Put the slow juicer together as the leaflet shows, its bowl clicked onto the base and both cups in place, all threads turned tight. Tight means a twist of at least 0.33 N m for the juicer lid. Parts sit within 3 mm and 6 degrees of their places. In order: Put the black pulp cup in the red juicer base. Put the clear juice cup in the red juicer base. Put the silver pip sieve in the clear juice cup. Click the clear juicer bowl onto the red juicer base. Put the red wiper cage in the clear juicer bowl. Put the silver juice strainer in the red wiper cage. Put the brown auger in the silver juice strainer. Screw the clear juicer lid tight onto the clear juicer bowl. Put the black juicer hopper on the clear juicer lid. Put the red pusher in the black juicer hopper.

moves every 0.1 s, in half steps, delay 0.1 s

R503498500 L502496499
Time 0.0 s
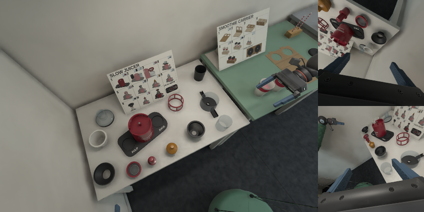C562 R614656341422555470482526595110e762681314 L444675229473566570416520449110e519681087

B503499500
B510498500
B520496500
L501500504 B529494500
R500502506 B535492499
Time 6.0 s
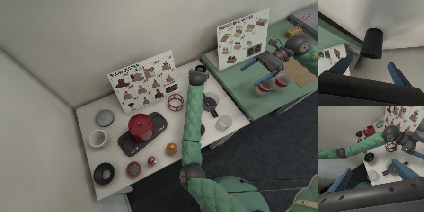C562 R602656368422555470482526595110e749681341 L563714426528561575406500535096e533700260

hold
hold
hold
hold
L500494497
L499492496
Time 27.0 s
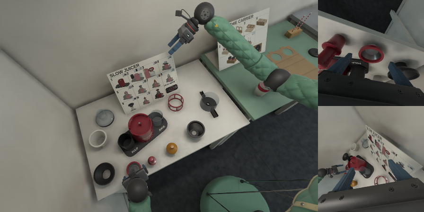C562 R510647408430566475500536593091e648670371 L460728271475588540414500448100e506690127

hold
hold
hold
L502498499
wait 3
L498510507
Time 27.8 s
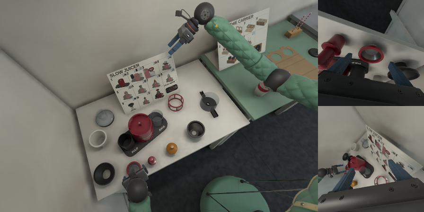C562 R510647408429566475500536593091e648670371 L460729271475588540414500448100e506690127

L492526515502500499500
L490536519
L492534518
L493526514
L497518508
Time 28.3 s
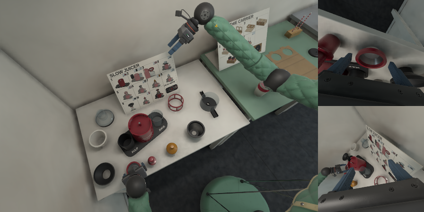C562 R510647408429566475500536593091e648670371 L457737275476588540414500448100e507694131

L500508503
hold
hold
L502496499500500500479
hold
hold
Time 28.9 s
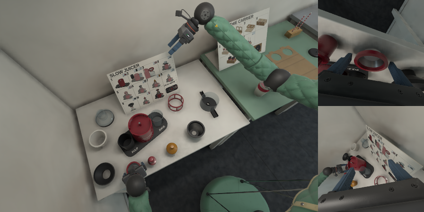C562 R510647408429566475500536593091e648670371 L456739276476588540414501448100e507695133

hold
L503496500
hold
L503496500500500500496
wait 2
L500472500498506507500
L500446503496512514500
L497422515494518518500
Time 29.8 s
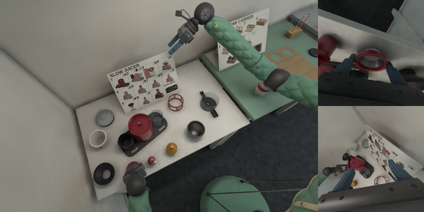C562 R510647408429566475500536593091e648670371 L456737276475588540413499450082e506694133

L494408526491522521500
L493398538491526523500
L493398543491526523500
L495402546490526522500
L499402551491528521500e448480566
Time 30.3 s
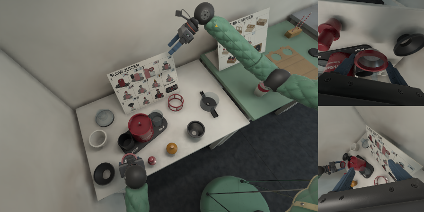C562 R510647408429566475500536593091e648670371 L454713284466585540407477470082e492684139

L511414562491528513500
L523424573488528508500
L538444584487528500500
L552466587488526492500
L560480591487524485500
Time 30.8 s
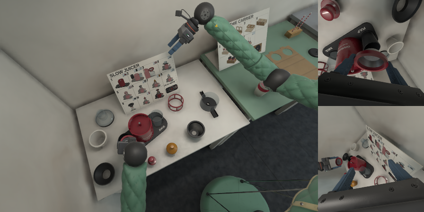C562 R510647408429566475500536593091e648671371 L458692303468586540406466498082e480680159

L566492588486522481500e502522628
L566498586487522479500e509520624
L567498587487522479500e511514626
L566500586490522479500e515512622
L567508587494524478500e520512612
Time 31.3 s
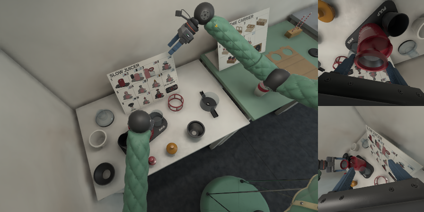C562 R510647408429566475500536593091e648670371 L475690327492594533404484523082e479684191

L557522575503526479500e525516581
L549536563509526479500e531524555
L532552543517522483500e534532521
L521564527521518485500e536536498
L510560512516510491500
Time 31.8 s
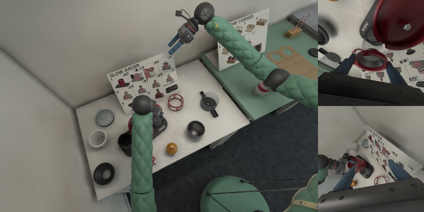C562 R510647408429566475500536593091e648671371 L489699347518592535411500545082e486689208

L507548505507504496500
L503526500
hold
hold
hold
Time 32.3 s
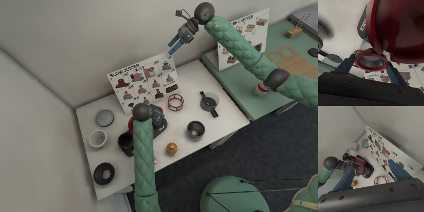C562 R510647408429566475500536593091e649670371 L490710349524588540413501550082e490694205

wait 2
L502506499501500502500
L502518499
L502522499
L502522499
L503522500
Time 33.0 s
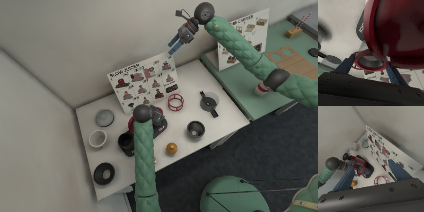C562 R510647408429566475500536593091e648670371 L490714349524588540413500550082e491695204

L503518500
L502508499
hold
hold
L502500499500500500514
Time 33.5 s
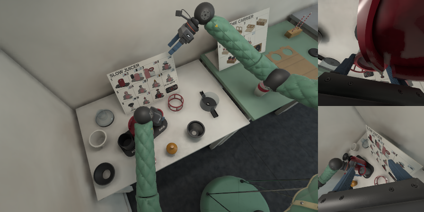C562 R510647408429566475500536593091e648670371 L490718349524588541413500550082e491696204

hold
hold
hold
L502492499
L496474490e499500508
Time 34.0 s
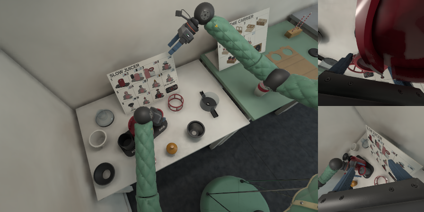C562 R510647408429566475500536593091e648670371 L490718349524588540413501550096e492696204

L494454481501500502496
L500438479502500499500
L511428485500502494496
L539426503502504490500
L568428523504506486496e513504549
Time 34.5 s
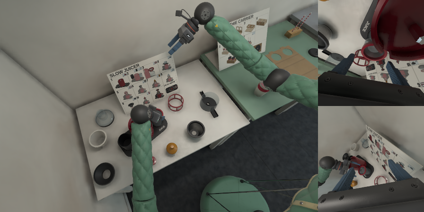C562 R510647408429566475500536593091e648671371 L491704346526587541414502550088e488693202

L583432531503506485500e522508563
L587438533501508486496e522506565
L595454534499512490500
L600476533497516497496
L598498531494520502500
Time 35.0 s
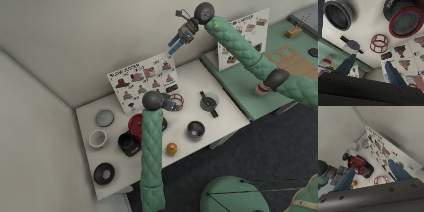C562 R510647408429566475500536593091e648671371 L514689354539583539419511558076e493694216

L596518528491522508496e526498573
L590534525489524515500e527496571
L589546523487526519500e527492571
L586548523487526519500e527490571
L586550523487526519500e532488573
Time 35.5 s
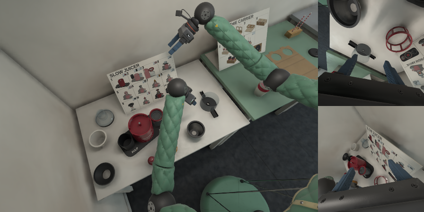C562 R511647408429566475500536593091e648670371 L540698362536591522433509574072e499693233

L585546527487524522500e534486579
L584540530488520523497e539482582
L581532533490514525500e538476586
L585528537489512528500e524452595
L579530540492506528500e524444595
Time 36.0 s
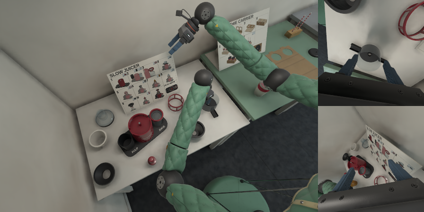C562 R511647409429566475500536593091e649670371 L563710371518598505446506584069e508689253

L568532539494502526500e525440590
L544536523497502518500e520462560
L519534510499500508500
L506520500
L502504496
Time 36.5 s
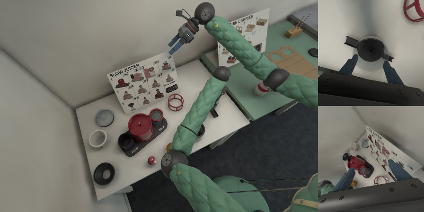C562 R511647408429566475500536593091e648671371 L576720379500600500448500585069e513679270

R500496497
hold
L500500500
L499520498501502502500
L499540496
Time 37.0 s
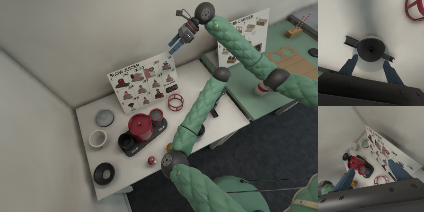C562 R511647409429566475500536593091e648670371 L577721379500600500448500585069e513679270

L499548496
L500544497
L500526497
L499508498500500500533
L499500498
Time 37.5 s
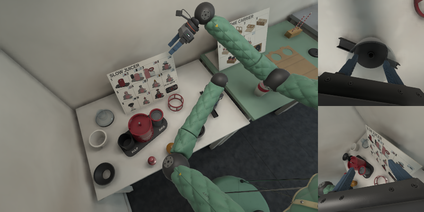C562 R511647409429566475500536593091e648670371 L576732379500600500448500586069e514682269

L500500497
hold
hold
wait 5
L499476496502508499500
L492452497504516499500e487486503
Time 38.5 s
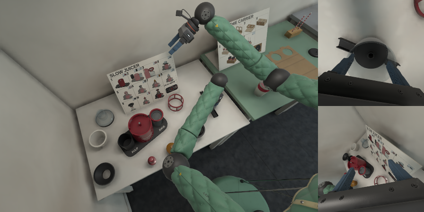C562 R511647409429566475500536593091e648670371 L576732379500600500448500586089e514682269

L465434493506524498500
L439434487507530496500
L419438483507532496500
L409444481506532498500
L408448482506530498500e440466464
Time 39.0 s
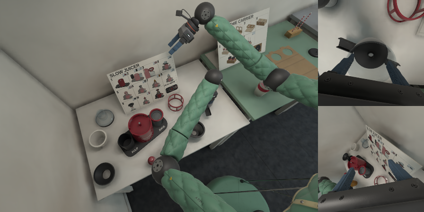C562 R511647408429566475500536593091e648670371 L564718377503600506470495595089e501674264

L408446482507532496500e443468462
L409448481507532496500e445466461
L411446479507530499500e448464461
L411444474507526499500
L412442468507522499500
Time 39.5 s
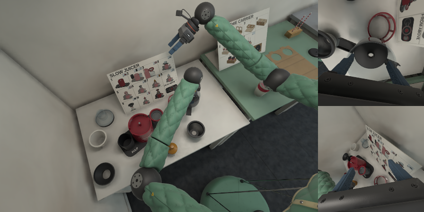C562 R511647409429566475500536593091e649670371 L539704372507599511500489599089e484664251

L418438463507516499500
L425436456508510501500
L428432451508504501500
L433430447507500502500e464476444
L437432446507498502500
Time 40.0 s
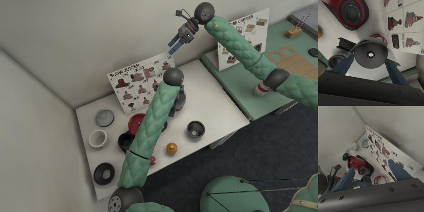C562 R511647408429566475500536593091e649671371 L516687362510598517513482597089e469654234

L439432445507496502500
L439432445508496503500
L437434446508498503500
L432440443504504505500
L430454444500512506500
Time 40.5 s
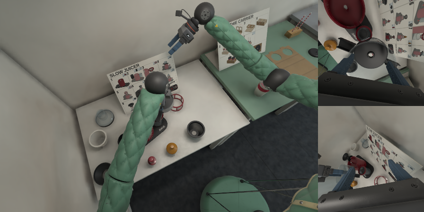C562 R510647408429566475500536593091e649671371 L498669346506597525511474596089e459646215

L431478451494520505500
L438504461490528506500
L451524474487532509500
L457532481487532509500
L464536486485532507500
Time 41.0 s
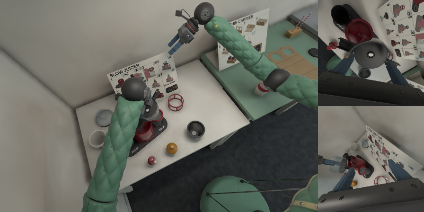C562 R510647408429566475500536593091e649670371 L480667334505598518533482593089e455638203

L467536486485532507500
L467546486485532507500
L467554486485530507500
L479552491491520505500
L493542495497508503500
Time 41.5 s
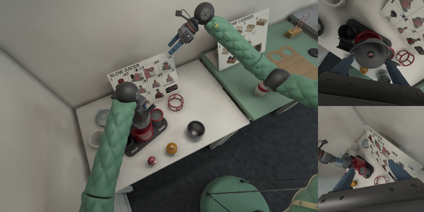C562 R510647408429566475500536593091e649671371 L469680331502600502561497580089e454638204

L500524497
L503502500500502503500
hold
L504494499500500500500
hold
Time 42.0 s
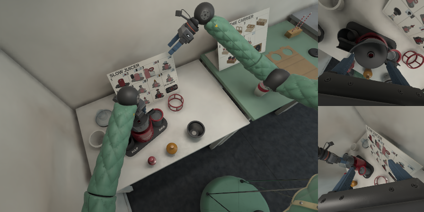C562 R510647408429566475500536593091e649671371 L468687330500600501564499577089e455639204

hold
hold
hold
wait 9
L501506502
L500516500
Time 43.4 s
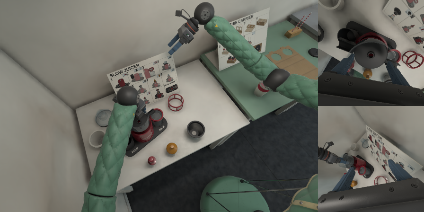C562 R510647408429566475500536593091e649671371 L468687330500600501564499577089e455639203

L502522499500500503500
L503524500
L503526500500500500500
L502526499
L502522499
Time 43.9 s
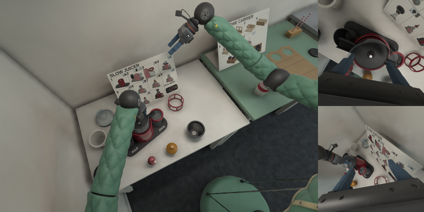C562 R510647408429566475500536593091e649671371 L467695330500600501564500577089e456642204

L503516500
hold
L502498499
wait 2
L503508500
L503518500
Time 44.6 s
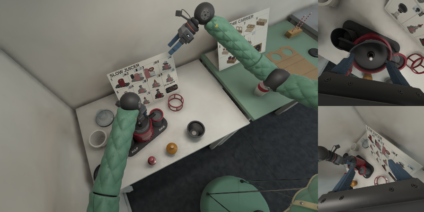C562 R510647408429566475500536593091e649670371 L467698330500600501564500577089e456643203

L503528500e510524515
L502536499
L502542499
L502546499
L502548499
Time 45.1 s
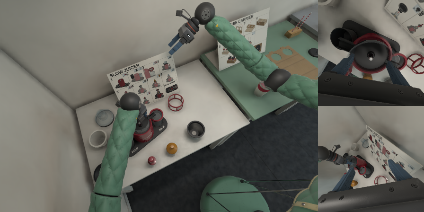C562 R511646408429566475500535593091e648670371 L467698330500600501564500577089e457644204

hold
hold
L502546499
L502534499
L502520499
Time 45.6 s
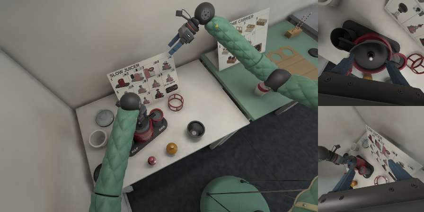C562 R511647408429566475500536593091e648670371 L467698330500600501564500577089e457645204

L502510499
L503502500
L503496500
L503492500
hold
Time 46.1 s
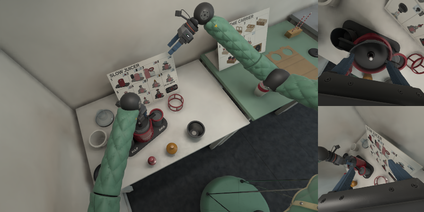C562 R510647408430566475500536593091e648671371 L467698330500600501564500577089e457644204

hold
hold
hold
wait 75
L503492500500500500490
L503492500500500500490
